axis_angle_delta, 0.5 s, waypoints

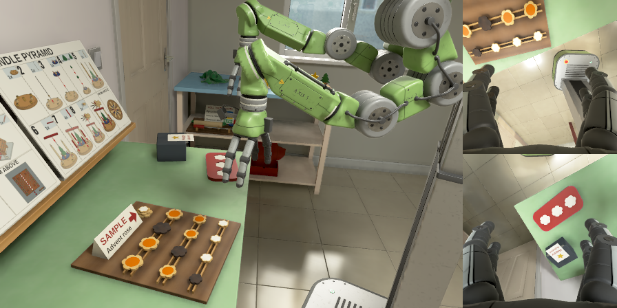R 572 5 288, 0 0 -100, 0 100 0, 126, tips 18 -74 147, 18 74 147, -18 74 147, -18 -74 147. L 342 402 204, 0 0 -100, 0 -100 0, 126, tips 18 74 147, 18 -74 147, -18 -74 147, -18 74 147. Base. Camera 25 1065 566, 44 -80 -41, -86 -50 5

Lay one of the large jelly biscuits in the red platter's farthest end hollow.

right position: -0.2 0.6 0.1; rotation: -0.84 -0.49 0.23 0.2
left position: -0.2 0.5 -0.1; rotation: -0.93 -0.34 0.10 0.2
base: 0.0 0.0 0.0
